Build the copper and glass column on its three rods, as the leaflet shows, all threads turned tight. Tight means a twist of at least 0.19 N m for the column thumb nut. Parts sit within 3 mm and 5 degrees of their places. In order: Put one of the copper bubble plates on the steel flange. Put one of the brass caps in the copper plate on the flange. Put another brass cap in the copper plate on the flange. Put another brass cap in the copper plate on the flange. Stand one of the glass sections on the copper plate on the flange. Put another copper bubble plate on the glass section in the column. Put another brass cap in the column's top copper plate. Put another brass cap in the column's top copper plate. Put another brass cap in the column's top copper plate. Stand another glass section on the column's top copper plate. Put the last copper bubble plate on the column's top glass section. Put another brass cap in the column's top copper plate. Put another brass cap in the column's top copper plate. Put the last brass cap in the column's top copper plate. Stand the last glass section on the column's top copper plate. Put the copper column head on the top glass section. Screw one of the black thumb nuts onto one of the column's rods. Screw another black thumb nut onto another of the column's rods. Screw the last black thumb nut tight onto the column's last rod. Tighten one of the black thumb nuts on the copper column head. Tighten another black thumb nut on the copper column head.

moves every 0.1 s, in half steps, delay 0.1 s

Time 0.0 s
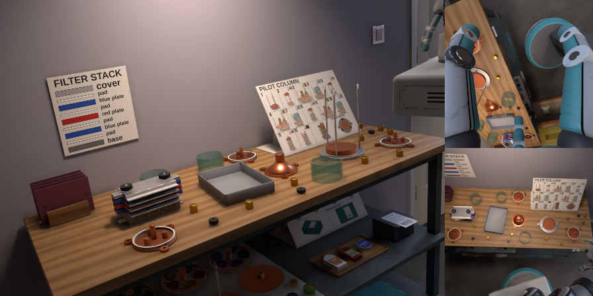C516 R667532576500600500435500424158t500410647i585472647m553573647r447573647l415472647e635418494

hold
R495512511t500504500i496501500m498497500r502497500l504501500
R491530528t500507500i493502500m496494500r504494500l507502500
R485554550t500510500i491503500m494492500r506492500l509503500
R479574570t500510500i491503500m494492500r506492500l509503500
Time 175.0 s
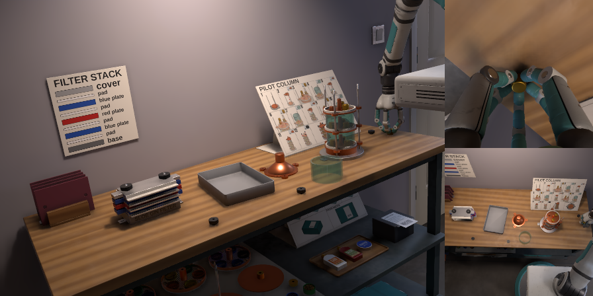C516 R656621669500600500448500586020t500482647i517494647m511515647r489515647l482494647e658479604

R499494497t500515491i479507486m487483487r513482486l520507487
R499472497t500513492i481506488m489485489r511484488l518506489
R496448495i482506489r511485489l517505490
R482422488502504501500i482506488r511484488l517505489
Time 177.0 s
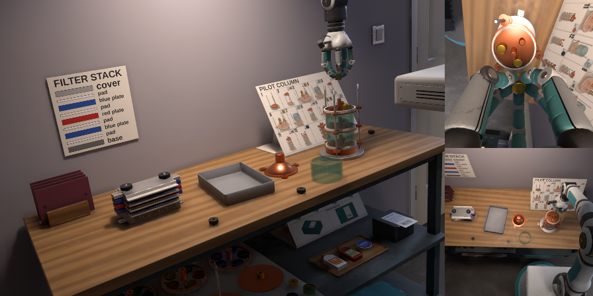C516 R593552629501600500520500598016t500484645i515495645m510513645r490513645l485495645e640436557

R469520478499512502500
R491516492
hold
hold
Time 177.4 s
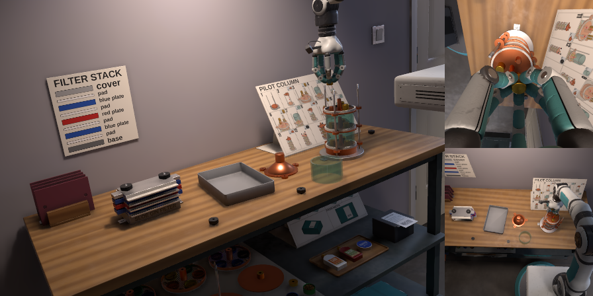C516 R586555625500600500528500596016t500484645i515495645m510513645r490513645l485495645e636437556

hold
hold
hold
R506500502
hold
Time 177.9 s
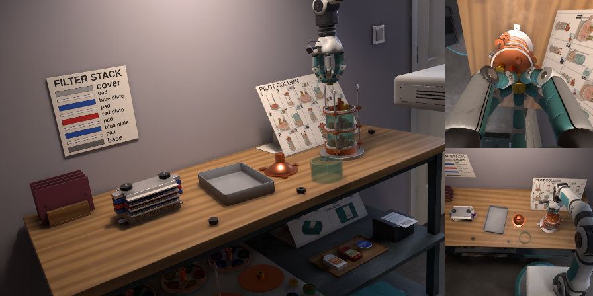C516 R586555625500600500528500596016t500484645i515495645m510513645r490513645l485495645e636437556

hold
hold
R504518498
R504540498
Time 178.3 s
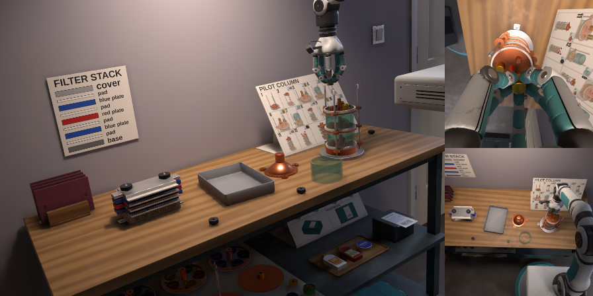C516 R587556625500600500528500596016t500484645i515495645m510513645r490513645l485495645e636437556

R503558499500502500500
R503564499
R503560499
R504548498i478508485r513480485l522506486
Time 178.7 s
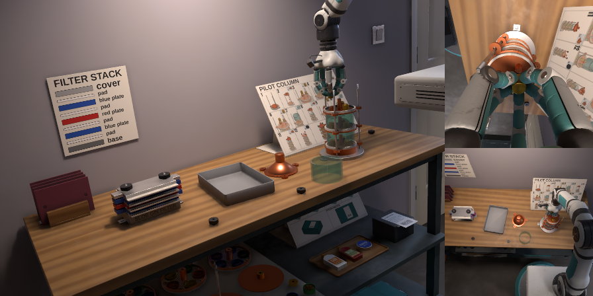C516 R587569625500600500529500596016t500484645i515495645m510513645r490513645l485495645e633440561

R504536498
R504528498
R503526499
R503522499
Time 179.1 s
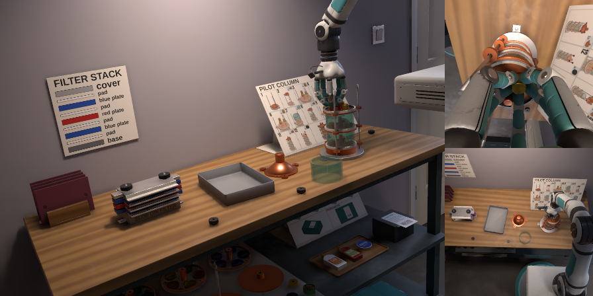C516 R587577625500600500529500596016t500484645i515495645m509513645r490513645l485495645e630443565

R503512499
hold
hold
Rt500509495i488504493m493490493r507489493l512504493
R503500499500498500500t500499500i499500500m500499500r500499500l501500500
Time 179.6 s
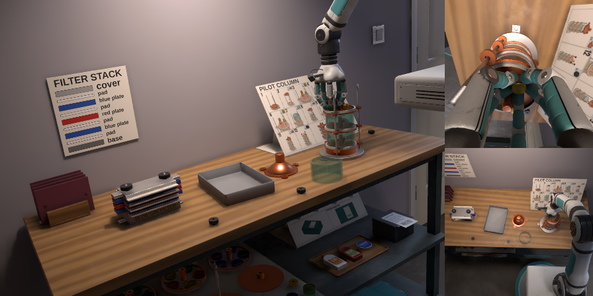C516 R587579625500600500529500596016t500484645i515495645m509513645r490513645l485495645e629445567

Ri501500500m500501500r500501500l499500500
R503500499500500500500
Rt500500499i500500499m500500499r500500499l500500499
R504498498t500499500i500500499m500500499r499501500l499500500
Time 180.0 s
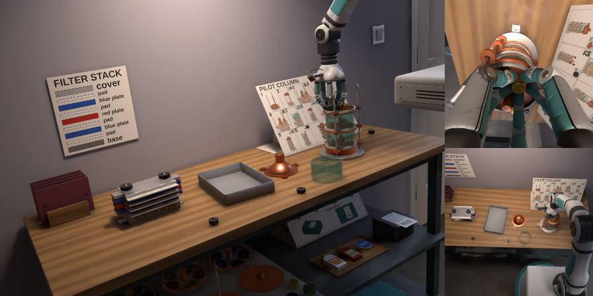C516 R587579625500600500528500596020t500482645i517495646m510515645r489515645l483494645e629445567

R504492498t500495500i505498500m503504500r497504500l495498500
R504484498t500489501i511496501m507509501r493509501l489497501
R503464499t500487501i513496501m508511501r491512501l485495501
R503444499t500487501i513496501m508511501r492511501l487496501
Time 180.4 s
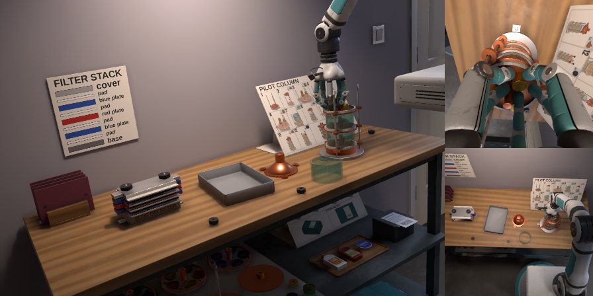C516 R587577625500600500528500596034t500474646i524492646m515520645r485520646l476492646e630444566

R502416497t500489501i512496501m507510501r493510501l489496501
R499398487500502500500t500489500i511496500m507510500r494509500l490497500
R488406456500506500500t500489500i511496500m507510500r494509500l489497500
R475434422500508500500t500489500i511496500m507510500r493510500l489496500
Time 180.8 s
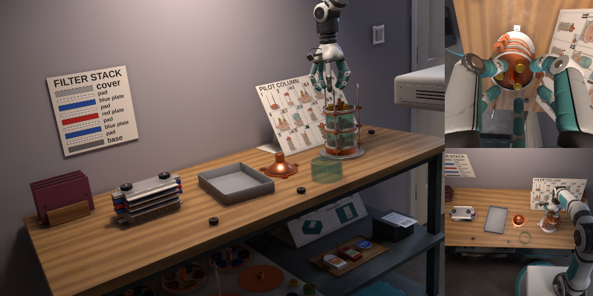C516 R586559623500600501529499596064t500459647i538488647m523533646r476532646l462488646e635438558

R466476397498510499500t500489500i511496500m507510500r493510500l489496500
R463512388498512499500t500489500i511497500m507509500r493510500l489496500
R464546393500512500500t500489500i511497500m507509500r493509500l488496500
R469566404499510502500t500489500i512497500m507509500r493509500l488496500
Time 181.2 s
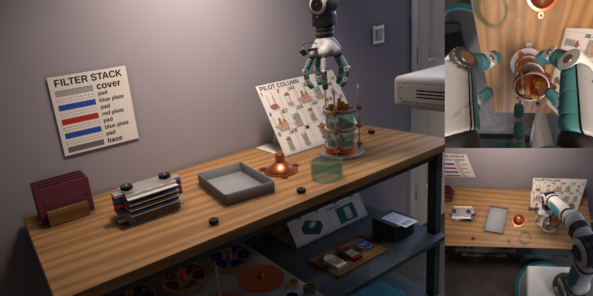C516 R578556601501600501537499593093t500445647i551483647m532544646r468544647l449483646e638433546

R473584416499510502500t500491500i509497500m505507500r495507500
R479594427499508502500t500495500
R480600432499506502500
R480602435499506502500l499500500
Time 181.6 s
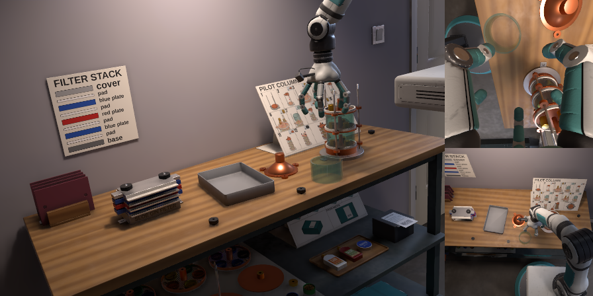C516 R572575584500600501543499590112t500435647i561480647m538552646r462552647l439480647e629435545

R481598438499508502500
R485588445499506502500
R492568464
R496548483
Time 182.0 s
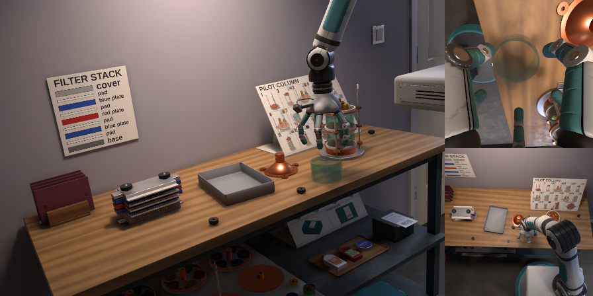C516 R568596571501600500547500588113t500435647i561480647m538552646r462552647l439480647e614444548

R500524496500502500500
hold
hold
hold
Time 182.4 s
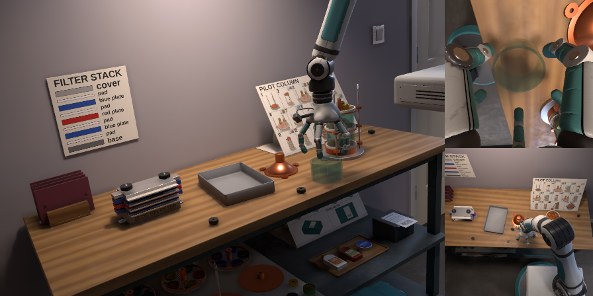C516 R567600570501600500548499588113t500435647i561480647m538552646r462552647l439480647e609447549

hold
R501518498
R501540498
R503552499
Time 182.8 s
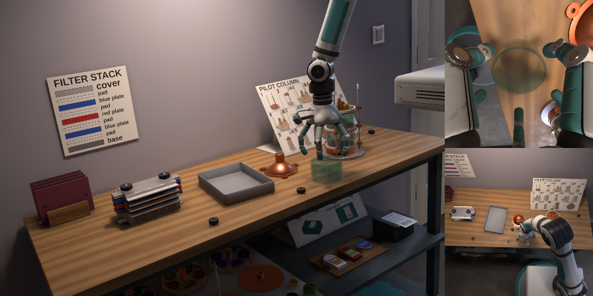C516 R567603570501600500548499588113t500435647i561480647m538552646r462552647l439480647e608448549

R503552499501500503500
R503544499
R503534499
R503518499
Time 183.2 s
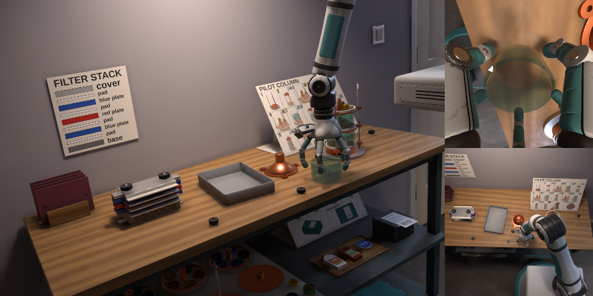C516 R567614570500600500548500588113t500435647i561480647m538552646r462552647l439480647e602456553

hold
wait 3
Rt500504500i497501500m498497500r502497500l503501500
Rt500507500i494502500m496494500r504494500l507502500
Rt500510500i491503500m494491500r506492500l510503500
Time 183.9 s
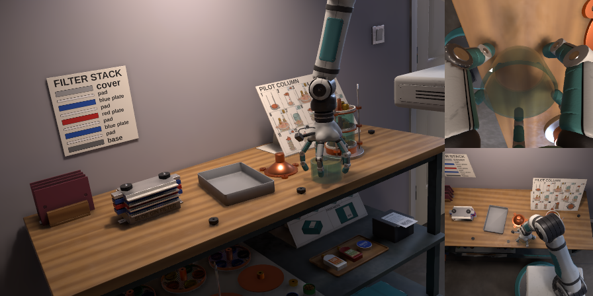C516 R567616570500600500548500588111t500436647i561480647m537552646r462552647l439480647e600458554

Rt500509500i495501500m497496500r503496500l505502500
Rt500504500i495501500m497496500r503496500l505502500
Rt500500499i499500500m499499500r500499500l501500500
Rt500512498i483506497m489485497r511485497l517505497
Rt500525494i467511490m479471490r521471490l534511490
Rt500534490i456514483m473462483r527462483l544515483
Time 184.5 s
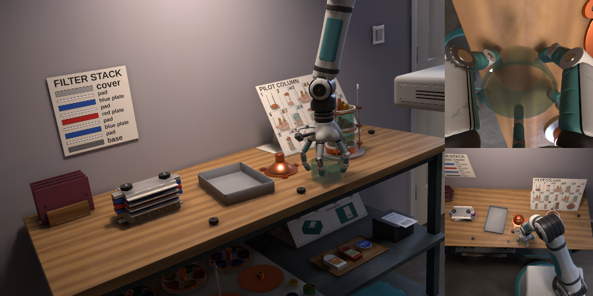C516 R567616570500600500548500588093t500445646i552483646m532544646r468544646l448483646e600458554

Rt500530491i460513486m475466486r525466485l540514485
Rt500526493i465511489m478470489r522469488l536512488
Rt500523495i469510492m480473491r519472491l532511491
Rt500521496i472509493m482475493r518475493l529510493
Rt500519496i474508493m483477493r516476493l527510493
Rt500518496i475508494m484478494r516477494l526509494
Rt500518497i476508495r515478494l525509494
R503492499t500517497m485479495
R503472499l524509495
R503446502
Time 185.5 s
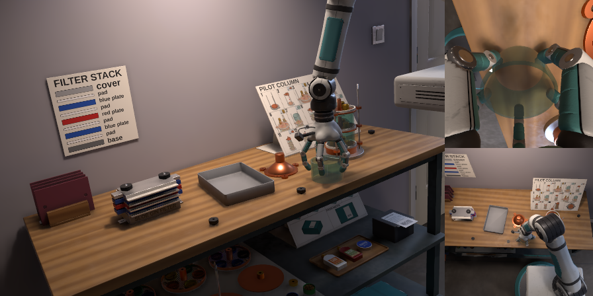C516 R567615570500600500548500588093t500446646i552483646m532544646r468544646l448483646e600457554

R506420506m484479494
R510404511
R512398518500502500500
R515400524
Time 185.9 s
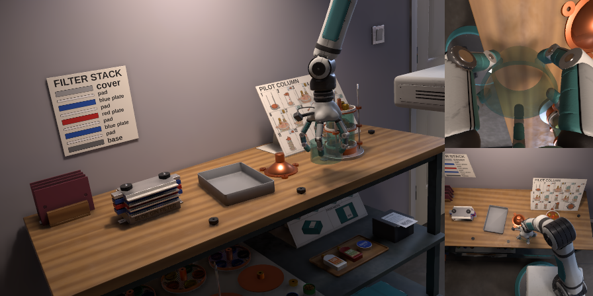C516 R568597572500600500548500588093t500446646i552483646m532544646r468544646l448483646e610447549

R515400529500504500500
R515400529
R516402527499504497500
R518402528499504497500
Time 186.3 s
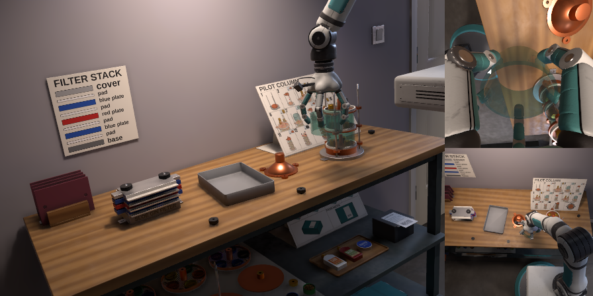C516 R571576578499600500550500587093t500446646i552483646m532544646r468544646l448483646e626436544

R519404534500504500500
R522406540500504500500
R526418552500506500500
R532432564500508500500
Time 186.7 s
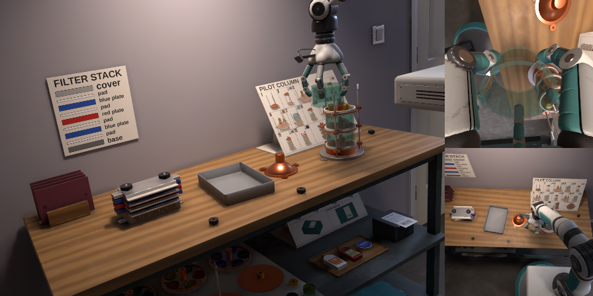C516 R575556586500600500553500585093t500446646i552483646m532544646r468544646l448483646e639431539

R538450577501508498500
R544466586501510498500
R547484590500510500500
R547494590500510500500t500518497r514477494l525510494
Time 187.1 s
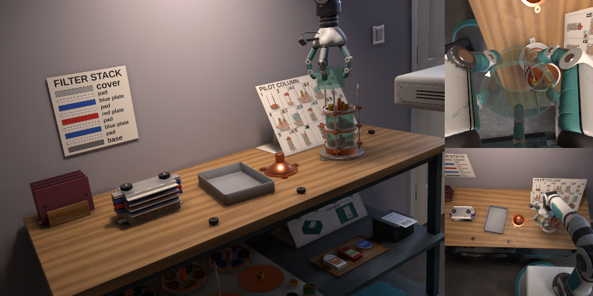C516 R583547603500600500559500581093t500446646i552483646m532544646r468544646l448483646e643430540

R546498591503510499500
R543502588503510499500
R535528563500508500500
R523558539
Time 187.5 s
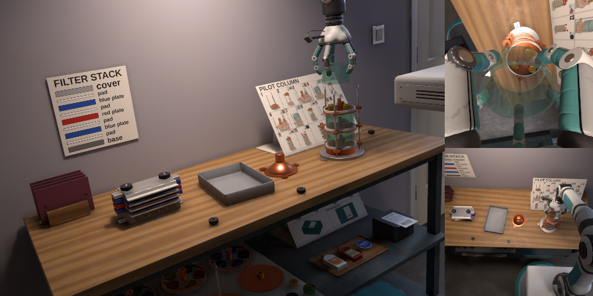C516 R592548622500600500564500577093t500446646i552483646m532544646r468544646l448483646e642432549

R511578517503502499500
R505580503
R502568497
R502550497
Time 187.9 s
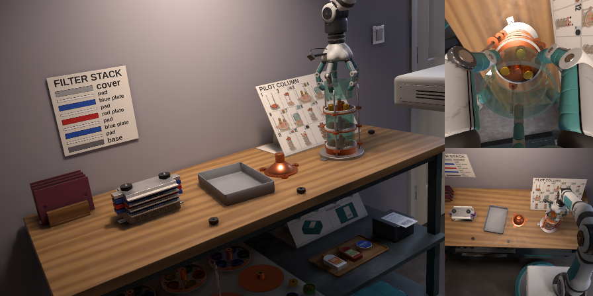C516 R594564626500600500566500576093t500446646i552483646m532544646r468544646l448483646e638437558

R504526498
hold
hold
hold
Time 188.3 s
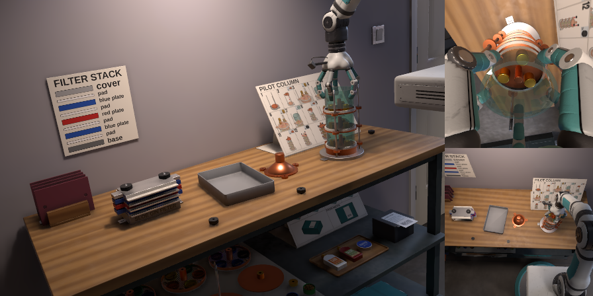C516 R594570626500600501565499576093t500446646i552483646m532544646r468544646l448483646e636439561

R503502499
R503506499
R503510499
R503510499
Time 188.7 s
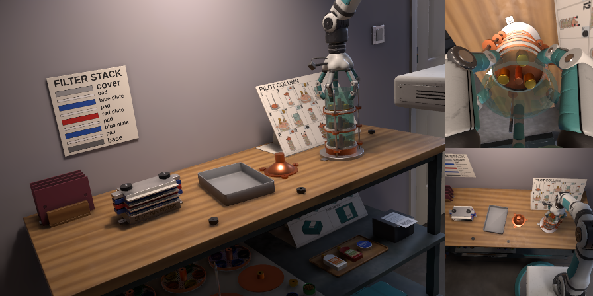C516 R594571626500600501565499576093t500446646i552483646m532544646r468544646l448483646e635439562

R503510499i476507495r513477494l524510494
R504510498
hold
R503500499
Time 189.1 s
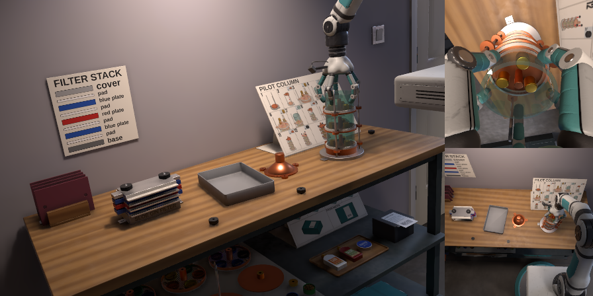C516 R594573625500600501565499576093t500446646i552483646m532544646r468544646l448483646e634440563

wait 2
R503500499500500500500t500513498i482505497m488484497r510483497l519508497
Rt500505499i494502499m496494499r504494499l506503499
Rt500499500i501500500m500501500r499500500l499500500
hold
Rt500499500m500501500r500501500
Ri501500500m501500500l499500500
Rt500497500i503499500m502502500r499502500l498499500
Rt500494500i506498500m504505500r496505500l494498500
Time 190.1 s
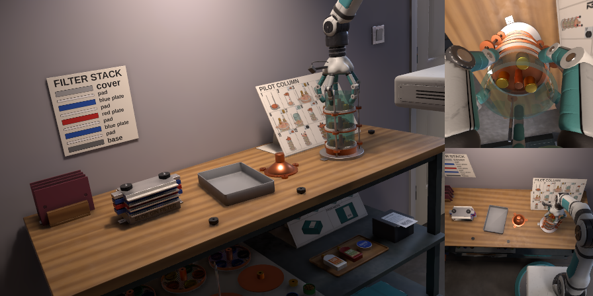C516 R594574626500600500565499576098t500443646i554483646m533546646r467546646l446482646e634441563

hold
Rt500497500i503499500m502503500r498502500l497499500
hold
hold
R503472499t500504500i496501500m498497500r502497500l503502500
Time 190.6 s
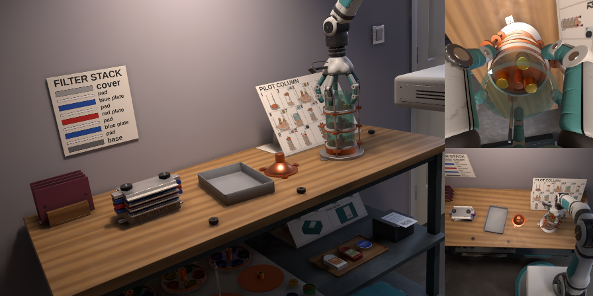C516 R594574626500600500565499576108t500438646i559481646m537550646r463550647l441480646e634441563

R501442498t500508500i493502500m496494500r504494500l507503500
R501408498t500510500i490503500m494491500r506492500l510503500
R494392494t500511500i489503500m493491500r507491500l511503500
R463404481500498500500t500511500i489504500m493491500r507491500l511503500
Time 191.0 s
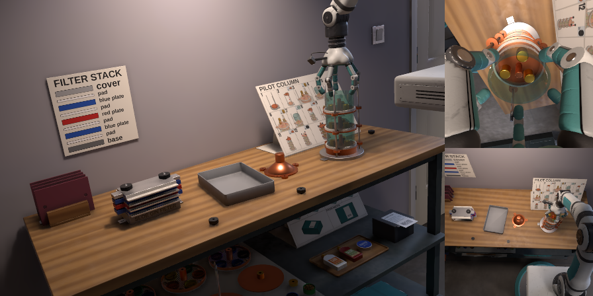C516 R594563625500600501565499576095t500445646i553483646m533545646r467545647l447483646e638437558

R426438464498494499500t500511500i489504500m493491500r507491500l511504500
R401490455498492499500t500511500i489504500m493491500r507491500l511504500
R395534453499494502500t500511500i489504500m493491500r507490500l511504500
R401564455499494502500t500511500i489503500m493491500r507490500l511504500
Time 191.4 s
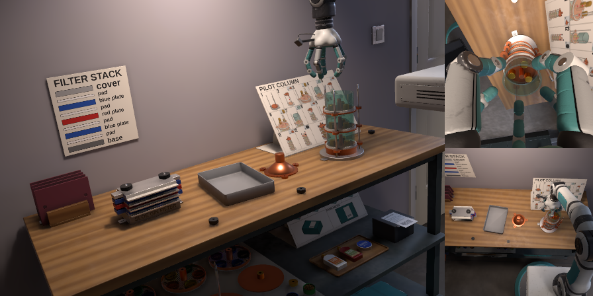C516 R580550619501600500563499578068t500459646i540487646m525534646r475534647l460487646e636435552

R408578457499494502500t500503499i495501499m498496499r503496499l505501499
R413586458499494502500t500513495i482506493m489485493r511485493l518506493
R417588458501494503500t500502500i498501500m499499500r501498500l502500500
R417590458501494503500t500498501i501500501m501501501r500500501l499500501
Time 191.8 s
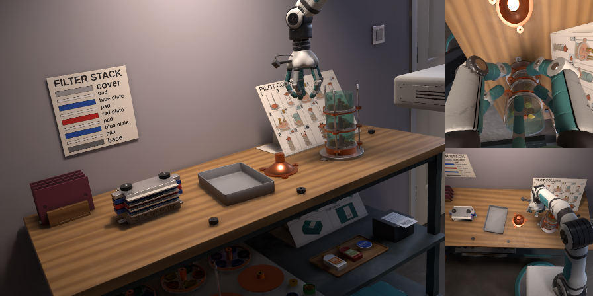C516 R559565610501600500559500581044t500470645i528491645m518524645r483524645l472491645e621443556

R418590461501494503500t500507498i490503496m494491496r507491496l510503496
R421588463t500499501i502499501m501502501r499502501l498499501
R431582467502496501500t500502500i497501500m499498500r502498500l502501500
R455566478t500495502i508498503m504505503r495506503l493498503
